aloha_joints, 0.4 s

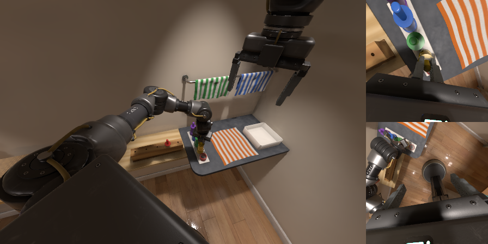R joints 144 -14 -110 66 -85 60 164, 454 56 618, 0 0 -100, 0 -100 0, 110. L joints 78 26 -101 82 -66 -21 154, 600 227 131, 23 5 -97, 18 -98 0, 15. Torso joints 880. Base. Head 35 44. Camera 118 47 780, 60 41 -69, 57 -82 0
[1.360, 0.458, -1.767, 1.426, -1.154, -0.367, 2.693, 0.13, 2.506, -0.250, -1.918, 1.159, -1.479, 1.056, 2.859, 1.00, 0.880, 0.000, 0.000, 0.000, 0.603, 0.761]

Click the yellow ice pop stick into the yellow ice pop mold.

[1.353, 0.456, -1.768, 1.422, -1.148, -0.370, 2.690, 0.00, 2.506, -0.251, -1.918, 1.159, -1.479, 1.056, 2.859, 1.00, 0.880, 0.000, 0.000, 0.000, 0.603, 0.761]
